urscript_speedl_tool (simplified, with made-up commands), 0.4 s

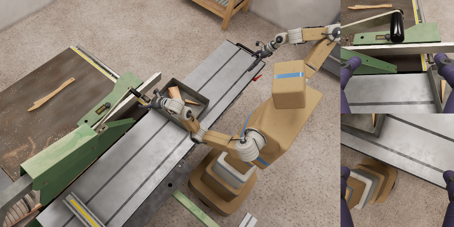R 585 1192 1084, -43 90 4, 33 11 94, 126, tips 0 -74 146, 0 74 147. L -62 1169 762, -63 58 52, 65 1 76, 103, tips 0 60 147, 0 -59 147. Camera 1607, 5 87 50, 100 -5 0

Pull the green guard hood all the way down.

right: speedl(in_tool([0.001, 0.000, 0.000, 0.00, 0.00, 0.00]), a=5)
right: rq_move(0)
right: set_thumb([0.000, 0.000, 0.000])
right: set_index([0.000, 0.000, 0.000])
left: speedl(in_tool([-0.004, -0.001, -0.029, 0.00, 0.00, 0.00]), a=5)
left: rq_move(40)
left: set_thumb([0.000, 0.000, 0.000])
left: set_index([0.000, 0.000, 0.000])
